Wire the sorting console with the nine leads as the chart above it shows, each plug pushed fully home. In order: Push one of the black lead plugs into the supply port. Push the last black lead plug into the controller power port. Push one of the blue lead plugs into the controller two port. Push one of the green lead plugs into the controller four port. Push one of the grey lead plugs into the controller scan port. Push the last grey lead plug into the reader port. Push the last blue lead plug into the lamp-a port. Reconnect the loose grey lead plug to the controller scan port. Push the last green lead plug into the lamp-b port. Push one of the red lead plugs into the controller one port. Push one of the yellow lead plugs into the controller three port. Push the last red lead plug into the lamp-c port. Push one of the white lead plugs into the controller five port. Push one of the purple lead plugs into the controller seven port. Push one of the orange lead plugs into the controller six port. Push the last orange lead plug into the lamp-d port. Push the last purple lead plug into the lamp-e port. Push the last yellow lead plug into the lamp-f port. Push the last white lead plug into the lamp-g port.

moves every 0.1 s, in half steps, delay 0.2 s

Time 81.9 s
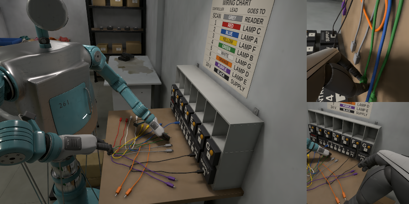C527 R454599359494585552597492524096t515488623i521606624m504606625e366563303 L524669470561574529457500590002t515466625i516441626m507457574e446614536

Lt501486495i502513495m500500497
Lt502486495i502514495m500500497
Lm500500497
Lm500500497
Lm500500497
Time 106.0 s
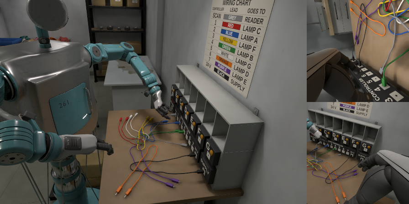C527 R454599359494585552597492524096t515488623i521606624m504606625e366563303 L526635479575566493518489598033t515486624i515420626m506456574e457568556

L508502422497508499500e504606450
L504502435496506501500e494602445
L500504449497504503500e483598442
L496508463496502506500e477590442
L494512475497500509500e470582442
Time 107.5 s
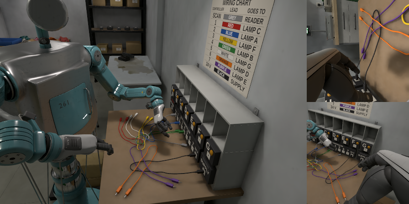C527 R454599359494585552597492524096t515488623i521606624m504606625e366564303 L524644450564574480529500596033t515486624i515420626m506456574e447623522

hold
L518490503
L540484506
L566492508
L582510511
L575538511
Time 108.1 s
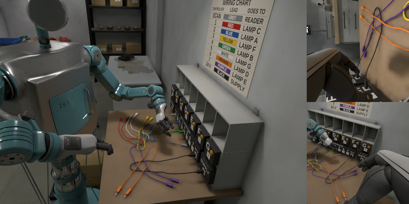C527 R454599359494585552597492524096t515488623i521606624m504606625e366564303 L527642451564574480529500596033t515486624i515420626m506456574e450622521

L559562508
L537568504500500500500
L522560501
L509548501
L505534503
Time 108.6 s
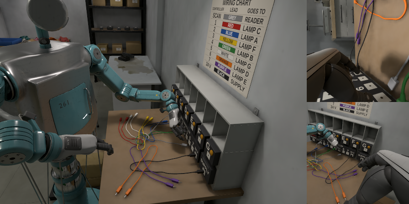C527 R454599359494585552597492524096t515488623i521606624m504606625e366564303 L544653453564575480530500596033t515486624i515420626m506456574e459620514

L503520501t498502500
Lt499503500
hold
Lt501504501
hold
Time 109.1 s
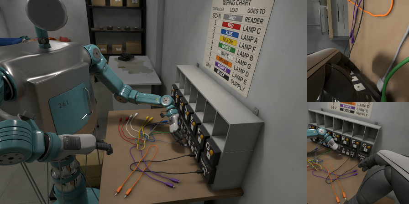C527 R454599359494585552597492524096t515488623i521606624m504606625e366564303 L545659454564574481529500596031t514484624i515420626m506456574e459621512

L506516500t502504501
L505532503499504503500
L505546503t502505501
L508560504t505505501
L511566503497506505500t509505502
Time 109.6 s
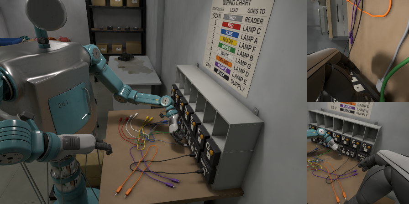C527 R453599359494585552597492524096t515488623i521606624m504606625e366564303 L544660454565573481529499596032t510485623i515420626m506456574e458621512

L517566501t514505503
L506466494497498499500t505500501
L485444501t501497500
Lt498497499
hold
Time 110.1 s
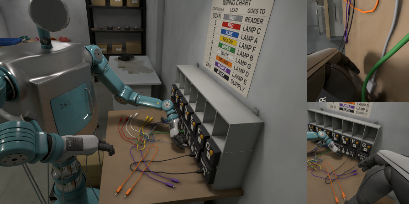C527 R455600359494585552597493524096t515488623i521606624m504606625e366564303 L545663453566573481529499596035t519488625i515420626m506456574e458622511

hold
Lt499496500i500505500
Lt499491500
Lt500490500i500505500
Lt500496500i500506500
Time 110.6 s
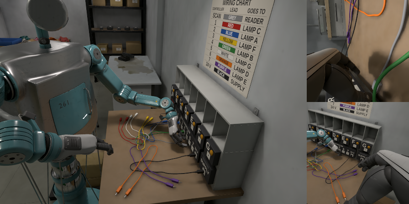C527 R454599359494585552597492524096t515488623i521606624m504606625e366564303 L544663454566573481529499596030t515485624i515422626m506456574e457622513

Lt500497500i500506500
Lt500494499i501509499m500500499
Lt500499500i500502500m500500501
Lm500500501
L501504504500494500500t500502500
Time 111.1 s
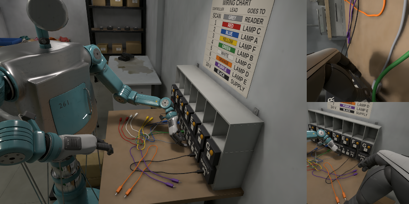C527 R454599359494585552597492524096t515488623i521606624m504606625e366564303 L544663454566573481529499596016t515475624i516432625m506456574e457622513

L503508508501482502500
L501510510499474504500
L502510512499472503500
L503514509499478503500
L504520505
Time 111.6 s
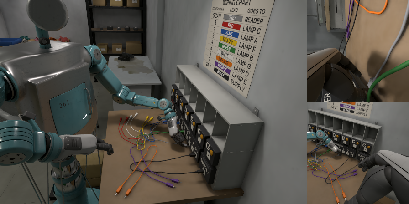C527 R454599359494585552597492524096t515488623i521606624m504606625e366564303 L545664455566574488518499598018t515476624i515430626m507457575e455623513

L504522501500496500500
L504522499
L502518499
hold
hold
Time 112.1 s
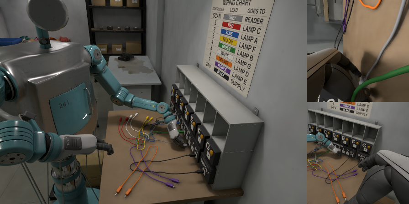C527 R454599359494585552597492524096t515488623i521606624m504606625e366564303 L546670457566575495508500600018t515476624i515430626m507457575e453625511

Lt500498501i500503500
Lt500496501i500506500
Lt500495500
Lt500494500i500507500
Lt501494500i501507500
Lt501495500i501507500
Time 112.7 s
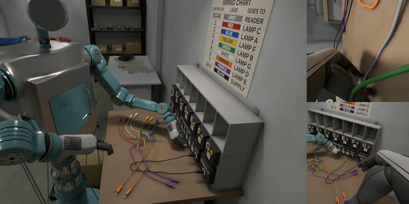C527 R454599359494585552597492524096t515488623i521606624m504606625e366564303 L546670457567574495508500600014t514474625i515434626m507457575e453625510

Lt500494499i501508499
Lt501496499i501506498m500500499
Lt501492497i502510496m500500498
Lt501487496i502515495m500500497
Lt501486496m500500497
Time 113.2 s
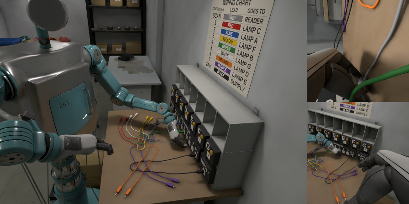C527 R454599359494585552597492524096t515488623i521606624m504606625e366564303 L546670457567574494508500600006t515469625i515439627m507456575e453625510

Li502515495m500500497
Lm500500497
Lm500500497
hold
Lm500500497
hold
Lm500500497
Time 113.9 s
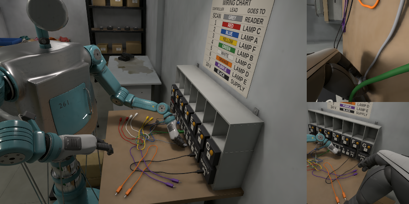C527 R454599359494585552597492524096t515488623i521606624m504606625e366564303 L546670457567574494508500600005t515468624i515440626m507456568e453625510

hold
Lm500500497
L488500502t502484495i503517494
L466496505i503518493m500499498
L453474505t502483494
L455438504t501488497i502513496
L468410513500496500500t501490497i502511496
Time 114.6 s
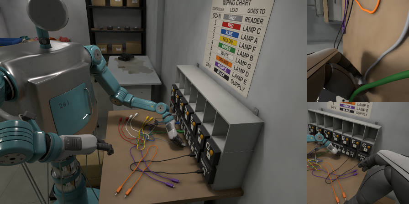C527 R454599359494585552597492524096t515488623i521606624m504606625e366564303 L543670457566575495508500600005t515468624i516440626m507456563e451626512

L482394527500486500500t501488497i502513496
L488402552499472498500t501486496i502515495
L487424580501462497500t502484495i503516494
L485450602501456497500t502483494i503518493
L485472614501456497500
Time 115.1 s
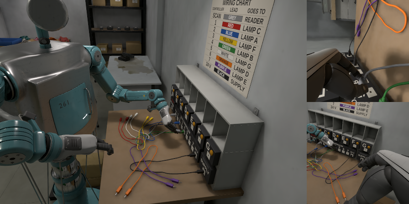C527 R454599359494585552597492524096t515488623i521606624m504606625e366564303 L535648464567574501498500600006t515468624i515440626m507455563e444625520

L483490620501458497500
L483500621501460497500
L483508621503462497500
L483514621503464497500
L483522621503466497500
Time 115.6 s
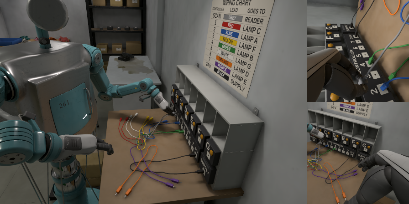C527 R454599359494585552597492524096t515488623i521606624m504606625e366564303 L530640494563573527461500592005t515468624i516440626m507455563e429626526

L485526619501466497500t500486496i502515495e455496504
L486530616501468497500t500491498i502510497e464494506
L485534614504470499500t499493498i501508497e471496501
L486536604504472499500e478498499
L487534589502476499500
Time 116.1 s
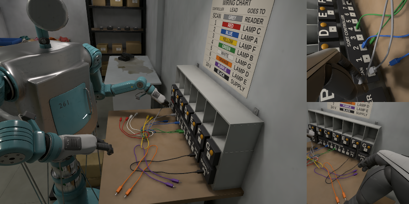C527 R454599359494585552597492524096t515488623i521606624m504606625e366563303 L525646526554571546435500576006t516468624i515440626m507455563e416625528

L490530571502482499500
L493522555502486499500
L497516535502496499500
L502508512500510500500
L506504498499524503500
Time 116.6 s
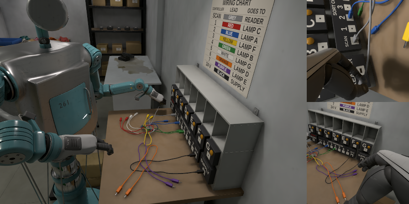C527 R454599359494585552597492524096t515488623i521606624m504606625e366563303 L521654548544570556422500562006t516468624i515440626m507455563e412624527

L508506491499536503500
L511508488499546504500t500491498i502511497
L512508485497552505500t500489497i502513496
L515506487496554506500t500487496i503514495
L513506489497550505500t500486496i503516495
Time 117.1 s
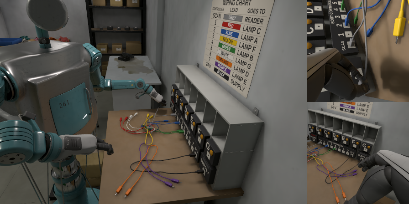C527 R454599359494585552597492524096t515488623i521606624m504606625e366563303 L523656548555571544438498579006t515468624i515440626m507455563e413615540

L513504489497542503500t500484495i503517494
L511504490497536503500t500486496i502516495
L508502491499528503500t500492498i501511497
L506502494498520501500t500494498i501509497
L503502497498512501500
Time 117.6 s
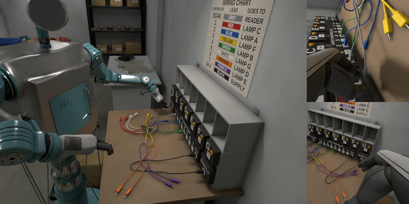C527 R454599359494585552597492524096t515488623i521606624m504606625e366563303 L527657544565574520472499596005t515467624i517440626m507455563e424607549

hold
Li501509497
hold
hold
hold
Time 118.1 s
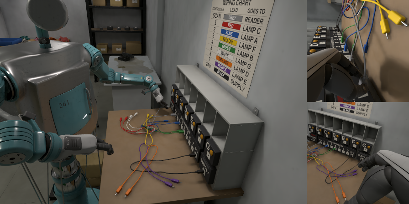C527 R454599359494585552597492524096t515488623i521606624m504606625e366563303 L528658543566574510485500599006t515468624i516440626m507455563e427607549

hold
L499500503500502500500
hold
hold
hold
hold
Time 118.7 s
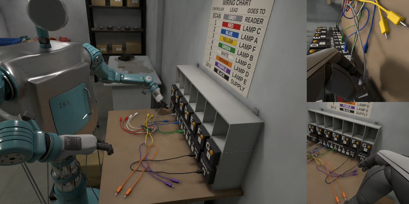C527 R454599359494585552597492524096t515488623i521606624m504606625e366563303 L528658543566574510486500599006t515468624i516440626m507455563e427607549

hold
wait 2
L504502499499494498500
L508504497501488496500
L508504497501488496500
L508502497499488496500
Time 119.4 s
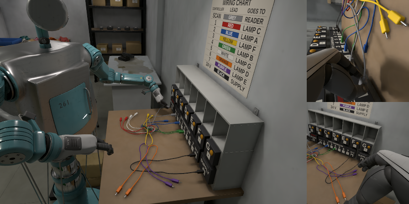C527 R454599359494585552597492524096t515488623i521606624m504606625e366563303 L528658543566574511484500599006t515468624i516440626m507455563e427607549

L508502499
L509502501
L509500501
L506500500
L504498501
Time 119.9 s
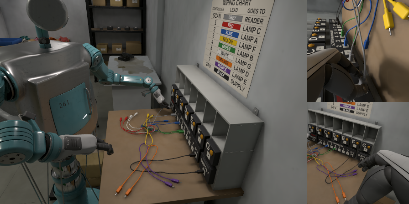C527 R454599359494585552597492524096t515488623i521606624m504606625e366563303 L530659543567572516476501597006t515468624i516440626m507455563e427608547

hold
Lt500491498i501509497
Lt500490498i501511497
Lt500488497i501513496
Lt500487496i502515495
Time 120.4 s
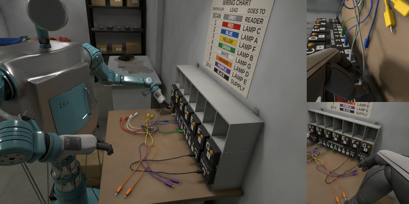C527 R454599359494585552597492524096t515488623i521606624m504606625e366563303 L531658543567572516476501597006t516468624i516440626m507455563e427608547

Lt500486496i503517494
Lt500484495i503518493
hold
hold
hold
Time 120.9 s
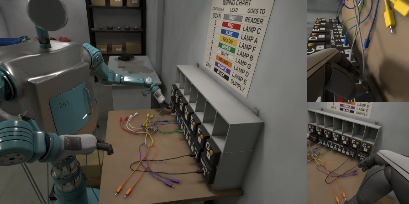C527 R454599359494585552597492524096t515488623i521606624m504606625e366563303 L531658543567572516476501597005t516467624i515440626m507455563e427608547

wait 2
L498500501
L496500499
L497500497t500487496i503515495
L498498494t500492498i502510497
L503500497t499493498i501509497
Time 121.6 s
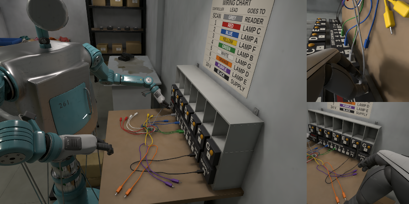C527 R454599359494585552597492524096t515488623i521606624m504606625e366563303 L531658543567572516476501597005t516468624i516440626m507455563e427608547

L506500500i501509497
L509500501
L509500501
Lt500491498i502511497
Lt500489497i502512496
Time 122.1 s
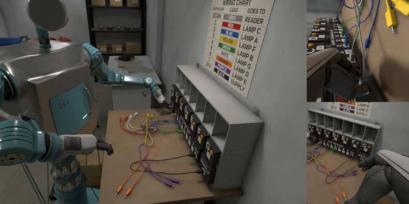C527 R454599359494585552597492524096t515488623i521606624m504606625e366563303 L531658542567572516476501597006t516468624i516440626m507455563e427608547

Lt500487496i502514495
Lt499486495i502516494
L504500501t499484495i502517494
Lt500483495
hold
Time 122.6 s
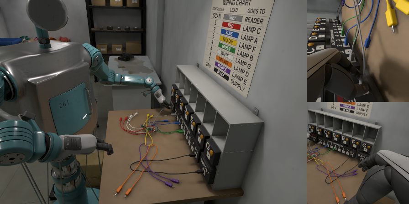C527 R454599359494585552597492524096t515488623i521606624m504606625e366563303 L532658542567573516476501597005t516468624i516441626m507455563e428608547

Li503518493
hold
hold
hold
hold
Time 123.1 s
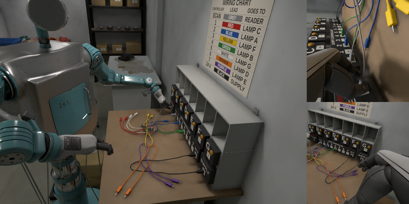C527 R454599359494585552597492524096t515488623i521606624m504606625e366563303 L532658542567573516476501597005t516468624i516440626m507455563e428608547

L505500503
L506500506501508497500t500475490i505526488
L508500510501516496500t502467485i507534482
L512500511t502466484
L516498509501504497500i507535481
L520498510
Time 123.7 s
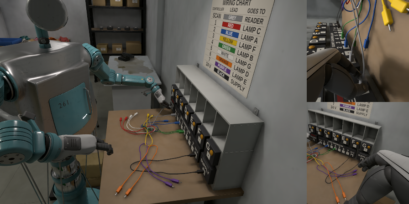C527 R454599359494585552597492524096t515488623i521606624m504606625e366563303 L532658543569572511483501599004t516467624i516441625m507455563e430608547

L523498511
L525498511
L525498511t503467484
hold
L520498508501498497500
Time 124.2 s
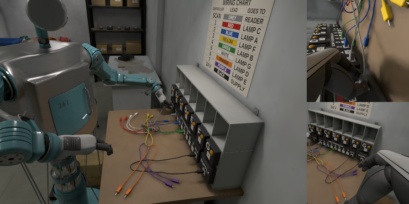C527 R454599359494585552597492524096t515488623i521606624m504606625e366563303 L534658544569572510484501599004t517466624i516440626m507455563e433608547

hold
hold
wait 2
L509500503t501478491i504524489
L503500501t500495498i501506498
L503500501t500501500i501499500
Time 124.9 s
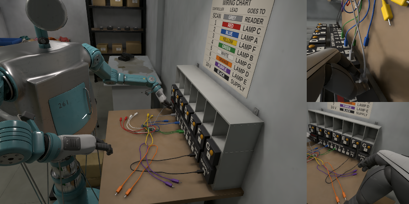C527 R454599359494585552597492524096t515488623i521606624m504606625e366563303 L534658544569572510485500599004t518466624i516440626m507455563e433607547

L500496500i501499500
L487484498t500501500i500498500
L470466493t500502500i500498500
L457442478498502501500t499506500i499494500m500501503
L459426459499504503500t498505500i499495500m500501507
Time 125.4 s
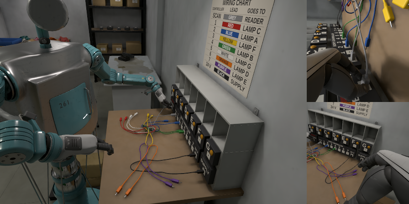C527 R454599359494585552597493524096t515488623i521606624m504606625e366563303 L532656543569571511484500599008t518469624i516437626m507455563e431607548

L476436428501508504500m500502507
L491462404501510504500m499500506e499486509
L499512403499508503500t499500500m499500505e511508494
L501554420499508503500m500500502e516524484
L500574449m500500502
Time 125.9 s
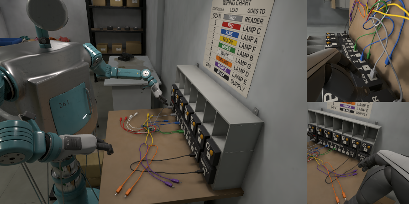C527 R454599359494585552597492524096t515488623i521606624m504606625e366563303 L525643526568573508489499599015t516474624i515432626m506457571e422601553

L501572472i500501499
L500556487500502500500m500500502
L499540496
L498522501
hold
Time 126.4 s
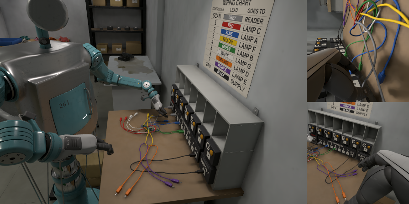C527 R454599359494585552597492524096t515488623i521606624m504606625e366564303 L526658516568573506492500600014t515474624i516433625m506457574e425608548

hold
hold
L500518500499502503500
L499538498
L501542497
L501534497500502500500
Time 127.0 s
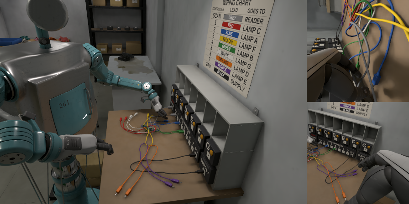C527 R454599359494585552597492524096t515488623i521606624m504606625e366564303 L525661517568573505492500600014t515474624i516433625m506457574e425609547

L499520498
hold
hold
hold
hold
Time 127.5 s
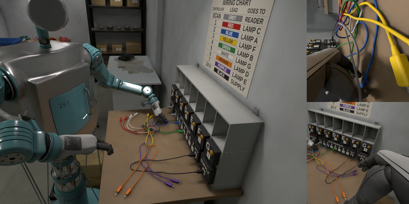C527 R454599359494585552597492524096t515488623i521606624m504606625e366564303 L525669516567574504494500600014t515474624i516433625m506457574e427612544

Lt500496500i500503500
hold
hold
Lt500497500i500503500
Lt500497500
Lt500497500i500503500
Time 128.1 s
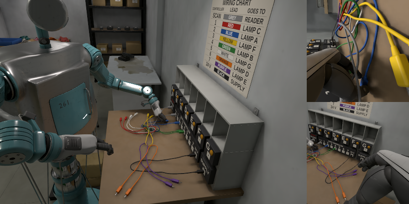C527 R454599359494585552597492524096t515488623i521606624m504606625e366564303 L525669516567574504494500600010t515470624i516435625m506457574e427612544

Lt500497500i500503500
Lt500497500i500503500
Lt500497500i500503500
Lt500496500i500504500
Lt500499500i500501500
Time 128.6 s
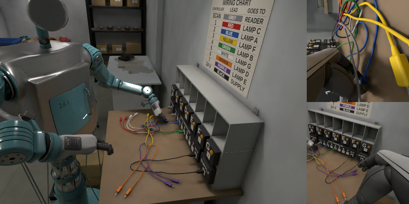C527 R454599359494585552597492524096t515488623i521606624m504606625e366564303 L525669516567574504494500600003t515466624i516439625m506457575e427612544

Lt500494498i501506498m500500499
Lt501488496i502511496m500500497
Lt501486496i502513496
Lm500500497
Lt501487496m500500497
